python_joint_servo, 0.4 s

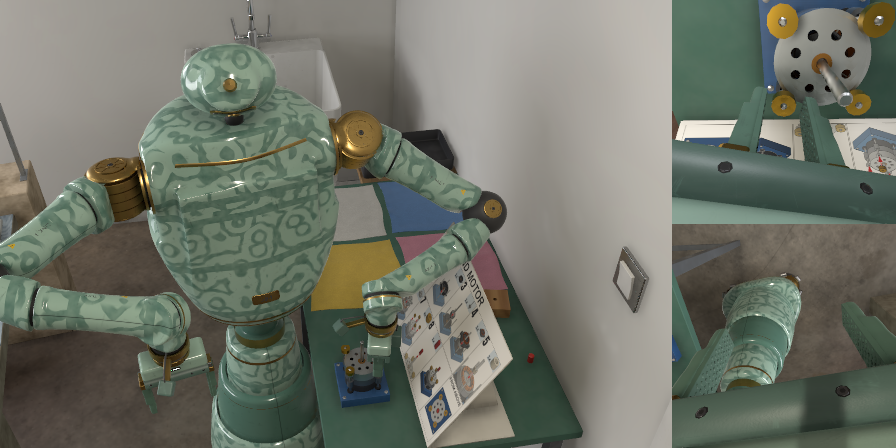R joints 98 53 -107 127 -122 93 -134, 354 -208 275, 0 1 -100, 1 -100 -1, 98. L joints 50 53 -90 125 77 -92 -10, 276 206 106, -1 -2 -100, -91 41 0, 31. Torso joints 453. Base. Camera 1215 -180 1335, -74 23 -63, 32 95 -2
right.servo_j([1.710, 0.917, -1.860, 2.208, -2.135, 1.622, -2.346])
right.gripper.move(0.098)
left.servo_j([0.880, 0.933, -1.570, 2.188, 1.353, -1.606, -0.183])
left.gripper.move(0.031)
torso.move(0.453)
base.move(0.000, 0.000, 0.000)

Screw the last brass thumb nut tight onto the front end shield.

left.servo_j([0.876, 0.927, -1.572, 2.181, 1.348, -1.612, -0.154])
left.gripper.move(0.027)
